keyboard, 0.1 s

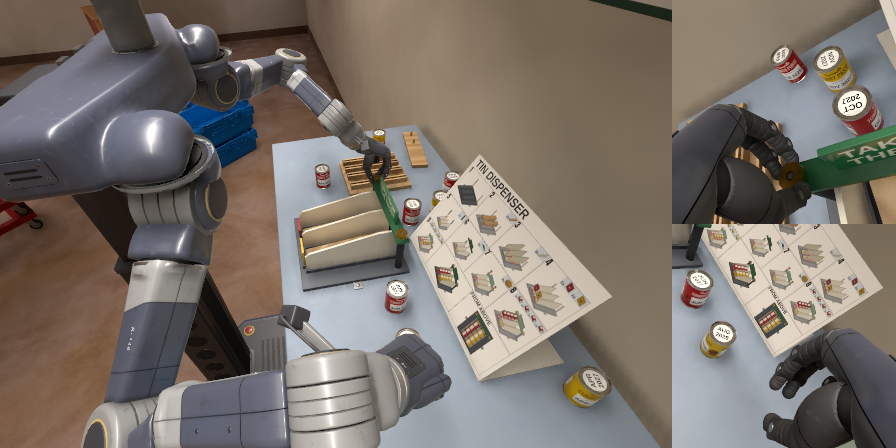R 58 477 170, 0 100 0, 76 0 64, 21, tips 15 29 124, 24 65 126, 7 65 126, -10 40 66, -22 39 60. L 87 577 795, -1 100 1, -90 0 -44, 15, tips 23 -32 124, 25 -65 125, 5 -60 124, -10 -41 57, -22 -41 51. Base. Camera 720, -4 69 72, 100 5 0

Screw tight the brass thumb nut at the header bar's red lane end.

L> e2 x15
